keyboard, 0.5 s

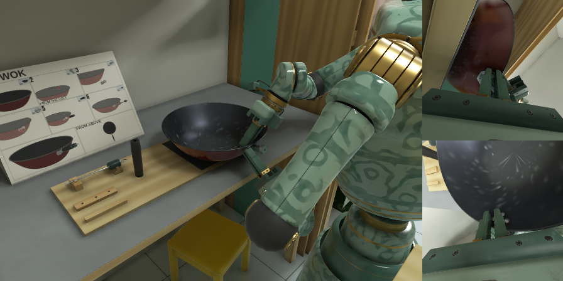R 98 439 751, -51 85 -12, 51 42 75, 8. L 107 463 729, -56 -56 62, 11 -78 -61, 8. Base. Camera 537, 0 50 87, 100 -1 0

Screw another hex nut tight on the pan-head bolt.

R> x2 L> d1 r3 s2 k14 q14 j15 z10
